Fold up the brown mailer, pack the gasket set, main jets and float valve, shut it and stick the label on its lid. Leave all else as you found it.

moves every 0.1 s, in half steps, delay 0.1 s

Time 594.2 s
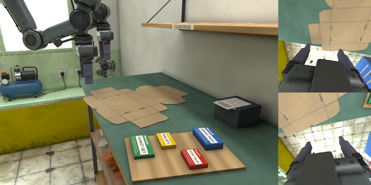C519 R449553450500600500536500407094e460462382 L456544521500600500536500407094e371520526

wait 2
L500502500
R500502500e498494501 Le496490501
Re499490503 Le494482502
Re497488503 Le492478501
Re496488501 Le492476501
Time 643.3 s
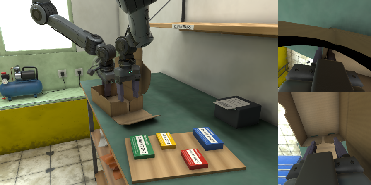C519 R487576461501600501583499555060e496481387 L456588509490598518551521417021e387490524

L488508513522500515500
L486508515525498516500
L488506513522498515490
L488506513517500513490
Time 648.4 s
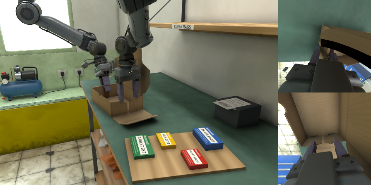C519 R487576461501600500583499555060e496481387 L458586506516595474549469419032e375490514

L500510500532500518472
L493508511529500517500
L488506519526500514465
L488504515516500509500
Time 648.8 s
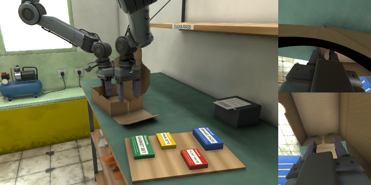C519 R487577461501600500583499555060e497481387 L458588506503600495552494415024e378490518

L495502504
hold
R499520496499500503510
R499512496 L497504499
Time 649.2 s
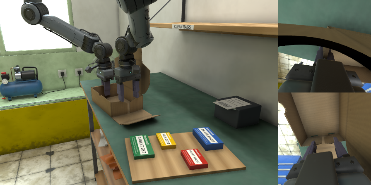C519 R487577461501600500583499555060e496481387 L457588508500600500552500415013e378490519

R496498495499502503505 L497506499
R484474485499508504500 L497506499
R471454472500514506481 L498508501
R488466466503530508500
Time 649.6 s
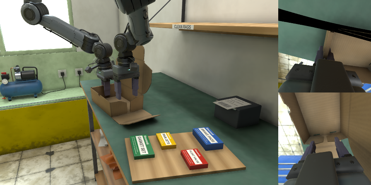C519 R484571458498600500586502550052e494481383 L457588508501600500552500415013e379490519

R504492464503544509485
R514502463502550512500
R515504465502550512486
R515504465502550512500
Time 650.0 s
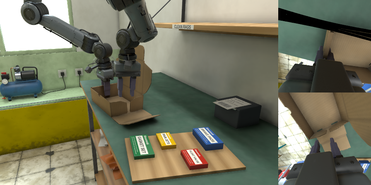C519 R486570450491599504598508517023e491479373 L457588508501600500552500415013e379490519

R513504466502550512486
R513504466502550512500
R516506467504548511490
R519510465504548511500
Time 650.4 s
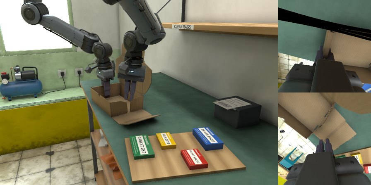C519 R489570443485598510597517484002e488477367 L457588508501600500552500415013e378490519

R525514463502550512500
R533522461502550512500
R538530459502550512500
R543534459502550512500
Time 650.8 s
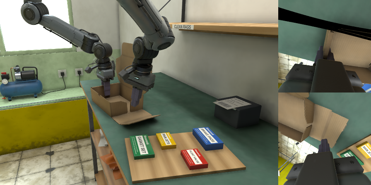C519 R496575434481596519580527446000e484473359 L457588508501600500552500415013e378490519

R543534461504548511500
R540530462503546509500
R535526466501540508500
R523518477500526506500
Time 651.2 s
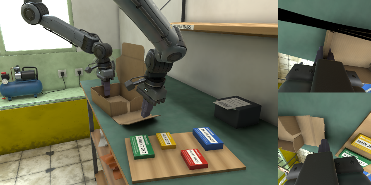C519 R505582426481594527554533423000e482473357 L457588508501600500552500415013e378490519

R513510489501514502500
R505504496
R499502498500502500500
hold
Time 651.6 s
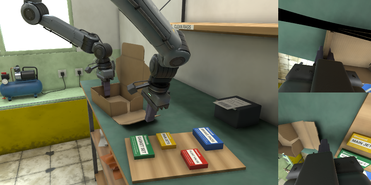C519 R507583425482594529548534419000e481473357 L457588508501600500552500415013e378490519

R500500500
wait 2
R502500499
hold
R503500501
hold
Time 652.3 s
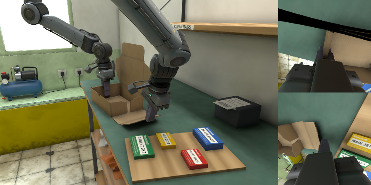C519 R507583425482594529548534419000e482473357 L457588508501600500552500415013e379490519

hold
hold
R499526498
R497550499
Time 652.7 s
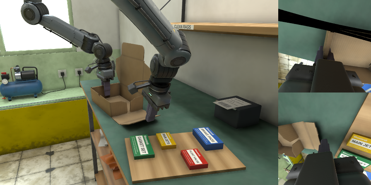C519 R507585425482594529548534419000e482474359 L457588508501600500552500415013e378490519

R496544506497500499500
R495524510497498497500
R492508513510500503500
R486498520524500513500
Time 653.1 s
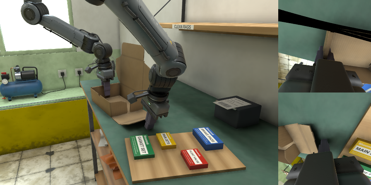C519 R506592427481593531549536420000e481477363 L457588508501600500552500414013e379490519

R485484522530500519500
R487472528532500518512
R483470529532500518500
R479470535530500519534
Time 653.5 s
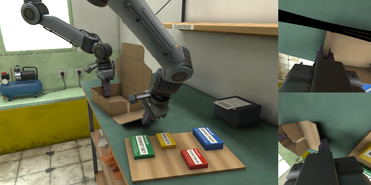C519 R502587433469580551542560431000e483478365 L457588508501600500552500415013e378490519

R479470535530500519500
R482470532528500518540
R480472533524500513540
R480476533519500510540
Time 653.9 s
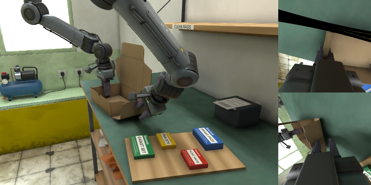C519 R499581439461566564534575444037e485479368 L457588508501600500552500415013e378490519

R478482533512500509500
R477486538508500505500
R475490543505500502488
R475494543503500501468
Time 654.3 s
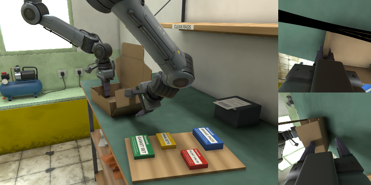C519 R494577447457557570530582451070e484480371 L457588508501600500552500414013e379490519

R474494541500500500500
R474492541499500498460
R477492536500500500500
R481494530501500502472
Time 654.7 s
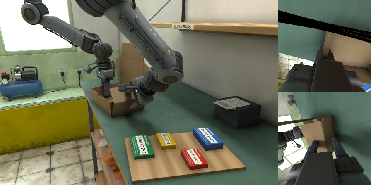C519 R488574457457556571529583452040e479483373 L457588508501600500552500414013e379490519

R487502522503500501500
R490512514503500501497
R495522504
R499530498
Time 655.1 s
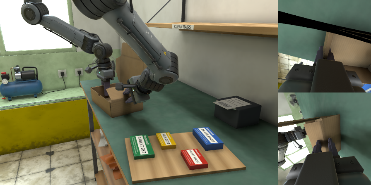C519 R486575460456554572528584454027e479484376 L457588508501600500552500414013e379490519

R501532496492500496500
R499532498487500492509
R499528498489500493500
R499530496492500495500
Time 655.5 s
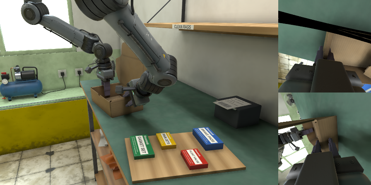C519 R486579461457557570530582451029e479484377 L457588508500600500552500414013e379490519

R497536499492500495500
R493530505492500496500
hold
R499526496
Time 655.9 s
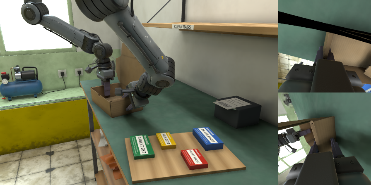C519 R485582461458560568531580449041e479485379 L457588508500600500552500414013e379489519

hold
R499526496493500498494
hold
R499526496492500496490
R497526499481500490500
R496528501471502483500
